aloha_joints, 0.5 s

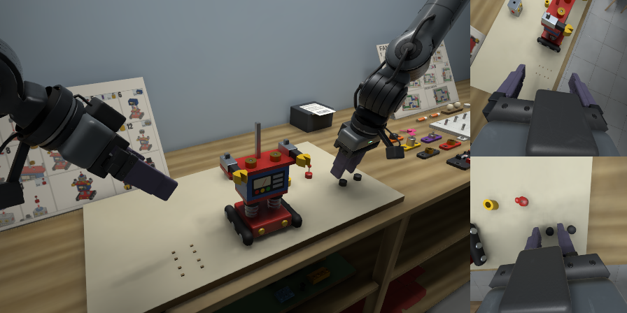R joints 41 35 -124 82 -2 -36 104, 286 -211 63, 29 8 -96, 27 -96 0, 35. L joints -42 62 -29 115 -12 -5 10, 146 227 225, 26 -58 -77, -91 -41 0, 90. Torso joints 759. Base. Camera -219 195 430, 85 -23 -47, -28 -96 -4
[-0.738, 1.082, -0.505, 1.999, -0.201, -0.087, 0.171, 0.96, 0.724, 0.606, -2.167, 1.424, -0.028, -0.630, 1.813, 0.37, 0.759, 0.000, 0.000, 0.000]

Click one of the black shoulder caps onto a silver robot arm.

[-0.738, 1.082, -0.505, 1.999, -0.201, -0.087, 0.171, 0.96, 0.671, 0.551, -2.154, 1.301, -0.008, -0.577, 1.808, 0.37, 0.759, 0.000, 0.000, 0.000]
